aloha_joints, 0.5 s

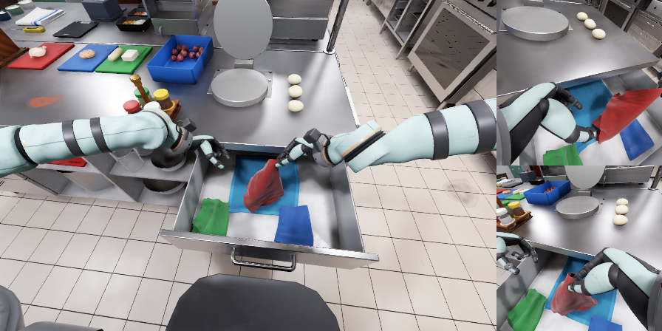R joints 108 62 -111 126 48 -30 149, 446 -34 931, -20 69 -69, 96 -1 -29, 0, tips 13 32 106, 14 43 106, 5 38 53. L joints 66 71 -68 114 100 -43 83, 463 112 894, -36 -69 -63, -91 9 41, 25, tips 13 -13 104, 12 -65 106, 6 -37 63. Torso joints 214. Base. Head 6 46. Camera 155 8 1325, 57 7 -82, 10 -100 -2
[1.153, 1.234, -1.193, 1.992, 1.741, -0.756, 1.456, 0.31, 0.013, -0.013, 0.104, 0.012, -0.065, 0.106, 0.006, -0.037, 0.063, 1.880, 1.088, -1.932, 2.197, 0.845, -0.531, 2.604, 0.00, 0.013, 0.032, 0.106, 0.014, 0.043, 0.106, 0.005, 0.038, 0.053, 0.214, 0.000, 0.000, 0.000, 0.098, 0.799]

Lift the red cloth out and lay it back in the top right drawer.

[1.141, 1.254, -1.079, 1.919, 2.110, -0.793, 1.229, 0.31, 0.013, -0.013, 0.104, 0.013, -0.065, 0.106, 0.006, -0.037, 0.063, 1.985, 1.211, -1.929, 2.243, 0.900, -0.452, 2.558, 0.00, 0.014, 0.047, 0.101, 0.016, 0.031, 0.101, 0.005, 0.038, 0.053, 0.214, 0.000, 0.000, 0.000, 0.100, 0.799]
